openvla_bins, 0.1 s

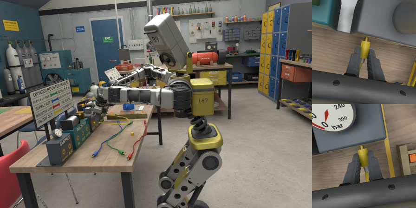R -361 72 1516, -32 93 17, 9 -15 98, 15. L -368 107 1365, -27 86 44, 7 -43 90, 14. Base. Camera 520, -7 -96 -27

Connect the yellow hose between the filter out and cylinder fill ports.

124 128 128 128 128 130 0 124 128 128 128 128 130 0 128 128 128
